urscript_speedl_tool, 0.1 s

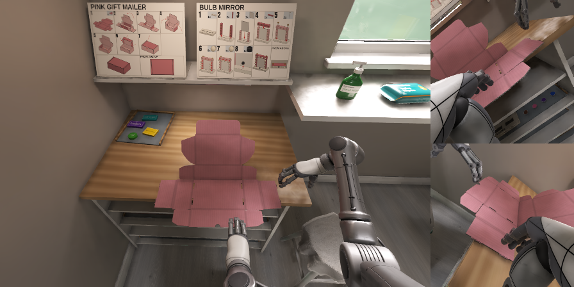R 337 678 433, -7 100 1, -99 -7 11, 104, tips 9 -10 133, 25 112 135, 6 113 135, -11 113 131. L 80 721 198, 0 99 17, -4 17 -98, 104, tips 6 39 114, 25 -143 112, 7 -142 112, -11 -143 108. Base. Head 2 45. Camera 1492, 0 71 71, 100 0 0

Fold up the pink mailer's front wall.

speedl(in_tool([0.021, 0.241, 0.007, 0.05, -0.01, 0.04]), a=5) # right
rq_move(31) # right
set_thumb([0.006, 0.035, 0.001]) # right
set_index([0.000, -0.035, 0.001]) # right
set_middle([0.000, -0.038, 0.000]) # right
set_ring([0.000, -0.033, 0.000]) # right
speedl(in_tool([-0.023, 0.012, -0.008, 0.04, 0.06, 0.10]), a=5) # left
rq_move(0) # left
set_thumb([0.000, 0.000, 0.000]) # left
set_index([0.000, 0.000, 0.000]) # left
set_middle([0.000, 0.000, 0.000]) # left
set_ring([0.000, 0.000, 0.000]) # left
set_base([0.000, 0.000, 0.00])
set_head([0.00, 0.00])
